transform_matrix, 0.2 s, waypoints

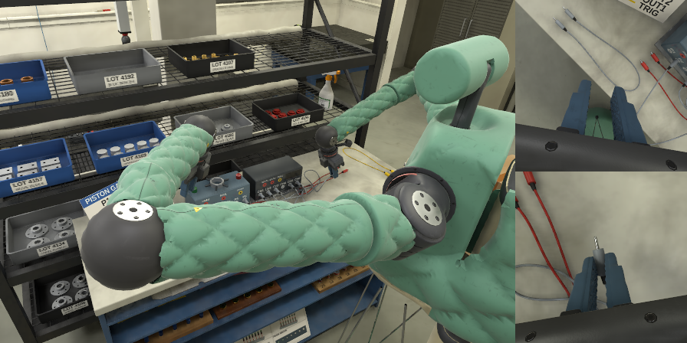R 491 -372 86, -14 -32 -94, -91 41 -1, 11. L 655 303 310, 25 5 -97, 18 -98 0, 23. Camera -21 901 957, 49 -68 -55, -80 -60 3
right matrix: -0.389 -0.911 -0.139 0.491 -0.853 0.413 -0.320 -0.372 0.349 -0.005 -0.937 0.086; gripper: 0.011
left matrix: 0.951 0.177 0.254 0.655 0.170 -0.984 0.048 0.303 0.259 -0.002 -0.966 0.310; gripper: 0.023

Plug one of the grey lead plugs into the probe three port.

right matrix: -0.017 -1.000 -0.005 0.542 -0.938 0.017 -0.345 -0.266 0.345 -0.001 -0.939 0.090; gripper: 0.000
left matrix: 0.951 0.177 0.255 0.655 0.170 -0.984 0.047 0.305 0.260 -0.001 -0.966 0.310
